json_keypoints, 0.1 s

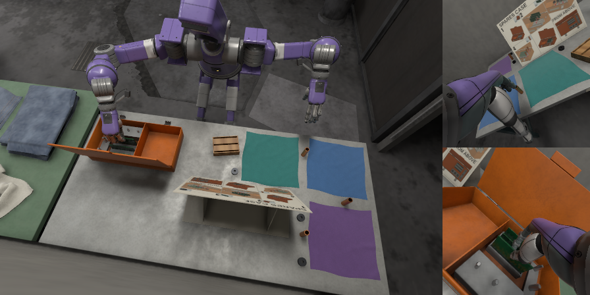R 567 -330 83, 5 2 -100, 98 20 5, 0, tips 15 41 124, 22 54 125, 2 50 125, -13 48 121. L 355 438 157, 0 0 -100, -100 -10 0, 96, tips 15 12 123, 21 -106 124, 4 -106 125, -13 -107 122. Base. Camera 1001 157 955, -46 -6 -89, -14 99 1
{"right": {"points": [560.7, -332.0, 203.1, 557.2, -331.8, 82.8, 576.7, -327.8, 83.8], "thumb": [15.3, 40.8, 124.5], "index": [21.7, 53.9, 124.8], "middle": [2.1, 50.2, 124.7], "ring": [-12.6, 47.7, 121.3]}, "left": {"points": [355.5, 437.3, 277.0, 297.3, 431.9, 157.3, 412.8, 443.2, 156.8], "thumb": [15.1, 12.0, 123.1], "index": [21.1, -105.7, 124.2], "middle": [4.0, -106.2, 125.3], "ring": [-12.5, -106.9, 121.5]}, "base": [0.0, 0.0, 0.000]}

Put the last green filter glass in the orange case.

{"right": {"points": [561.7, -332.7, 201.1, 558.1, -332.5, 80.7, 577.7, -328.5, 81.8], "thumb": [10.3, 72.8, 107.5], "index": [19.6, 36.3, 116.1], "middle": [5.5, 37.2, 116.8], "ring": [-11.7, 43.9, 119.5]}, "base": [0.2, -0.1, 0.000]}
